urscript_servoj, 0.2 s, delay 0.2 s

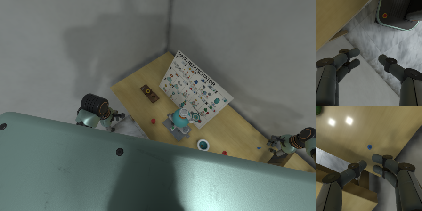R joints -5 45 64 50 -67 -12, 341 -581 812, 0 0 -100, 99 -13 0, 9, tips 0 -13 144, 12 13 145, -12 14 145. L joints -27 15 128 13 -100 19, 272 276 918, 0 0 -100, -99 -17 0, 34, tips 0 26 145, 12 -25 147, -12 -25 146. Torso joints 866. Base. Camera 110 10 1605, 41 8 -91, 20 -98 0
servoj([-0.0805, 0.7820, 1.1130, 0.8673, -1.1778, -0.2149]) # right
rq_move(236) # right
set_thumb([0.000, -0.013, 0.144]) # right
set_index([0.012, 0.013, 0.145]) # right
set_middle([-0.012, 0.014, 0.145]) # right
servoj([-0.4671, 0.2593, 2.2344, 0.2324, -1.7445, 0.3335]) # left
rq_move(185) # left
set_thumb([0.000, 0.026, 0.145]) # left
set_index([0.012, -0.025, 0.147]) # left
set_middle([-0.012, -0.025, 0.146]) # left
set_torso([0.866])
set_base([0.000, 0.000, 0.0000])

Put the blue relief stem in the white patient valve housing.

servoj([-0.0564, 0.7625, 1.0596, 0.8482, -1.1551, -0.2633]) # right
rq_move(226) # right
set_thumb([0.000, -0.016, 0.146]) # right
set_index([0.012, 0.015, 0.147]) # right
set_middle([-0.012, 0.015, 0.147]) # right
servoj([-0.4667, 0.2580, 2.2342, 0.2310, -1.7454, 0.3326]) # left
rq_move(186) # left
set_thumb([0.000, 0.026, 0.146]) # left
set_base([0.000, 0.000, -0.0001])
